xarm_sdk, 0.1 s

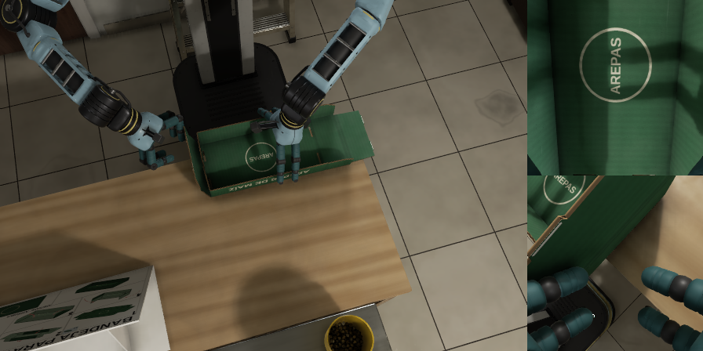R 472 -219 70, 23 54 -81, 67 -69 -27, 36, tips 19 -26 110, 19 26 110, -19 26 111, -19 -26 111. L 521 13 49, 0 -25 -97, -100 2 0, 112, tips 18 94 113, 19 -94 113, -19 -94 113, -19 93 114. Base. Camera 997 -146 1165, -34 9 -93, 26 96 0
right.set_servo_cartesian([472.4, -219.2, 70.1, -161.4, -31.4, 34.6])
right.set_gripper_position(274)
right.move_thumb(18.6, -26.1, 110.5)
right.move_index(18.6, 26.1, 110.4)
right.move_middle(-18.6, 25.8, 110.7)
right.move_ring(-18.6, -25.9, 110.6)
left.set_servo_cartesian([520.6, 13.5, 48.7, -179.9, -14.4, -91.0])
left.set_gripper_position(850)
left.move_thumb(18.2, 94.4, 112.8)
left.move_index(18.6, -94.4, 112.8)
left.move_middle(-18.6, -94.4, 112.7)
left.move_ring(-18.6, 92.5, 114.3)
base.move(0.0, 0.0, 0.0)

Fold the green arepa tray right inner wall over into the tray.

right.set_servo_cartesian([494.9, -195.2, 82.3, -155.0, -26.9, 28.0])
right.set_gripper_position(273)
right.move_thumb(18.6, -26.4, 110.2)
right.move_index(18.6, 26.6, 110.5)
right.move_ring(-18.6, -26.7, 110.6)
left.set_servo_cartesian([520.8, 13.2, 40.0, -179.8, -15.1, -91.1])
left.move_thumb(18.2, 94.4, 112.7)
left.move_middle(-18.6, -89.5, 116.7)
left.move_ring(-18.6, 90.6, 116.3)
base.move(0.1, -0.1, 0.0)
